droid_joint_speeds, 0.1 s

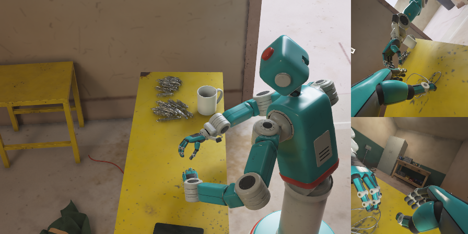R joints 78 -13 -85 73 -134 20 -134, 326 273 599, -21 66 -72, 57 68 46, 22, tips 10 15 82, 14 46 82, 3 47 83, -8 47 81, -18 49 72. L joints 111 127 -119 111 144 -45 -92, 243 322 558, 26 -21 -94, -74 58 -33, 58, tips 39 -12 80, 15 -80 77, 3 -80 81, -9 -75 79, -19 -69 67. Torso joints 23. Camera -598 1127 1857, 57 -50 -65, -67 -74 -2

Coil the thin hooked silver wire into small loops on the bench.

[0.00, 0.00, 0.00, 0.00, 0.00, 0.00, 0.00, 0.66, 0.000, 0.000, 0.000, 0.000, 0.000, 0.000, 0.000, 0.000, 0.000, 0.000, 0.000, 0.000, 0.000, 0.000, 0.000, 0.00, 0.00, 0.00, 0.00, 0.00, 0.00, 0.00, 0.63, -0.074, -0.103, -0.064, 0.001, -0.008, -0.009, 0.000, -0.023, -0.020, -0.006, -0.021, -0.017, -0.017, -0.034, -0.040, 0.000]
